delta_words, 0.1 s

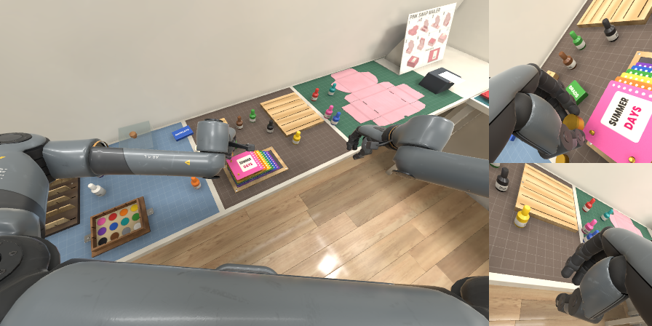R 366 487 376, -1 100 0, -1 0 100, 21, tips 17 28 123, 25 66 125, 6 66 124, -13 40 67. L -52 513 392, -1 100 -1, -6 -1 -100, 18, tips 17 -29 123, 25 -63 124, 6 -65 124, -14 -43 56. Base. Head 4 56. Camera 640, 0 83 56, 100 0 0

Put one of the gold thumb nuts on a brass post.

R left 1 up 1 open 1t500500500i500500500m500501500r500500500 L right 4 down 9 near 1 tipaway 0 close 15t501488497i500505498m500507497r500500500 B500500500
